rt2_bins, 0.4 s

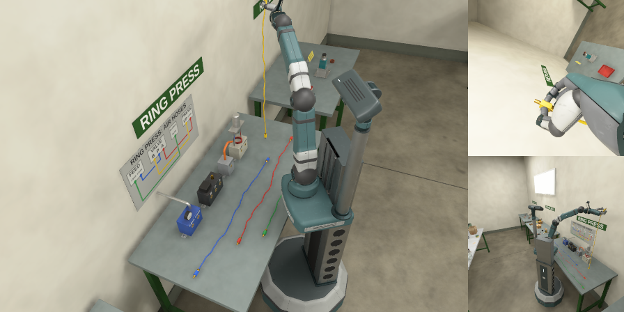R 93 -628 849, 54 -81 22, -69 -58 -43, 3, tips 17 33 107, 19 58 108, 6 45 63. Base. Camera 477 1004 1473, -8 -71 -70, -98 17 -7

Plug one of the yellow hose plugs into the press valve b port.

0 101 95 125 105 127 117 255 128 128 128 128 128 128 128 128 128 128 128 128
